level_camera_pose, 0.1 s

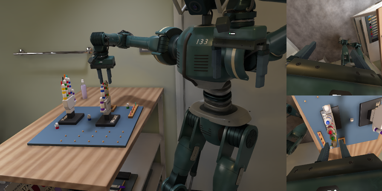R -206 336 1261, 2 99 14, -98 0 18, 32. L 215 179 627, 0 100 0, -58 0 81, 110. Base. Camera 552, -2 32 95, 100 7 0
R448584565502599514402500518032 L554545407500600500442500581110 B500500500

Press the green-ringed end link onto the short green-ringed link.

R448583565503599514402500518032
